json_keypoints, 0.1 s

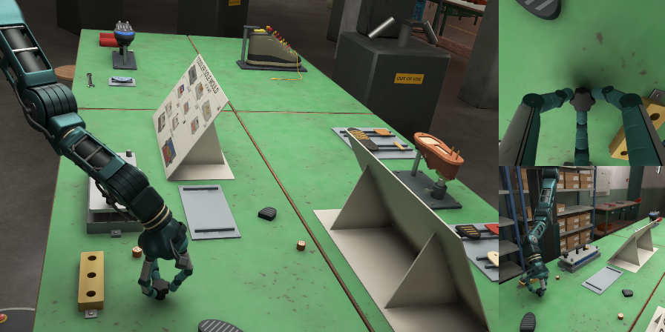R 555 -308 34, 0 0 -100, -100 -4 0, 34, tips 0 -25 153, 23 13 153, -22 12 153. Base. Camera 676 -1148 746, 4 90 -44, 99 2 11
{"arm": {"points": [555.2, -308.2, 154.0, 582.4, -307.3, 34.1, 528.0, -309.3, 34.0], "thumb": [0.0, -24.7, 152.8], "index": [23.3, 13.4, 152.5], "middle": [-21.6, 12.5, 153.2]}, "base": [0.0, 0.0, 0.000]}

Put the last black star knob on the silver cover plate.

{"arm": {"points": [555.2, -308.2, 153.9, 574.5, -307.6, 33.9, 535.8, -309.0, 33.9], "thumb": [0.0, -16.7, 149.8], "index": [13.3, 7.4, 148.5], "middle": [-10.6, 6.5, 148.2]}}
